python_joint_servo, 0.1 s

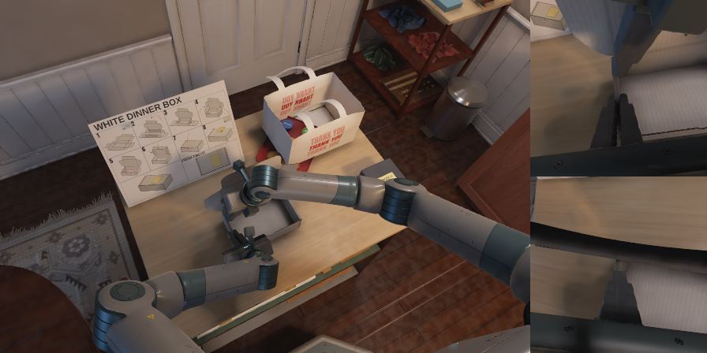R joints 51 4 -68 71 47 -70 60, 668 117 73, 21 32 -92, 0 -95 -33, 0. L joints 67 27 -120 106 6 -73 114, 618 128 46, 71 1 -70, -1 -100 -2, 6. Torso joints 917. Base. Camera 225 266 1106, 44 -26 -86, -45 -89 4
right.servo_j([0.896, 0.069, -1.182, 1.233, 0.822, -1.213, 1.046])
right.gripper.move(0.000)
left.servo_j([1.171, 0.472, -2.102, 1.848, 0.110, -1.269, 1.993])
left.gripper.move(0.006)
torso.move(0.917)
base.move(0.000, 0.000, 0.000)

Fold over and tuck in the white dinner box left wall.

right.servo_j([0.945, 0.137, -1.200, 1.385, 0.887, -1.358, 1.062])
right.gripper.move(0.003)
left.servo_j([1.176, 0.470, -2.104, 1.854, 0.122, -1.279, 1.985])
left.gripper.move(0.026)
torso.move(0.915)
